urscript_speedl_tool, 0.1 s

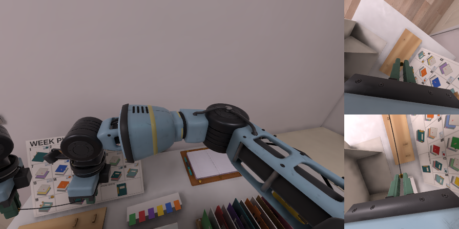R -226 377 201, -22 97 -5, -19 0 98, 10. L -416 378 169, -18 98 -12, -55 0 83, 10. Base. Camera 596, 0 49 87, 100 0 0

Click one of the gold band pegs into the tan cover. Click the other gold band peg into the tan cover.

speedl(in_tool([0.000, 0.000, 0.000, 0.00, 0.00, 0.00]), a=5) # right
rq_move(255) # right
speedl(in_tool([0.000, 0.000, 0.000, 0.00, 0.00, 0.00]), a=5) # left
rq_move(255) # left
set_base([0.013, -0.102, -0.18])
